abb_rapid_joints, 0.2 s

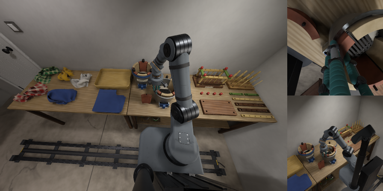R joints 6 -30 34 120 -22 31 -61, 527 87 191, 5 -10 -99, 100 0 5, 32. Torso joints 820. Base. Camera 10 173 900, 54 3 -84, 6 -100 0
MoveAbsJ [6.2,-30.4,33.6,119.7,-22.2,31.4,-61.0], vmax, fine, tool0;
g_MoveTo 31.8;
Set_torso [819.5];
Set_base [0.0,0.0,0.0];

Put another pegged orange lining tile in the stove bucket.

MoveAbsJ [6.2,-30.4,33.6,119.8,-22.5,31.2,-60.7], vmax, fine, tool0;
g_MoveTo 0.0;
